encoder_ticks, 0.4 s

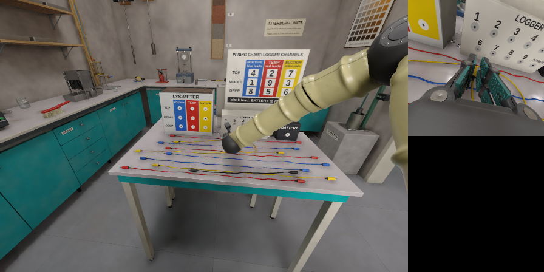R joints 134 11 30 107 34 49 134, 914 -57 906, 93 -3 -37, -3 -100 0, 12. Torso joints 442. Base. Camera 141 9 1319, 88 9 -47, 10 -99 0
3573,2175,2394,3268,2430,2608,3568,12,442,0,0,2048

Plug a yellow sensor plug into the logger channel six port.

3573,2175,2394,3268,2429,2608,3568,0,442,0,0,2048
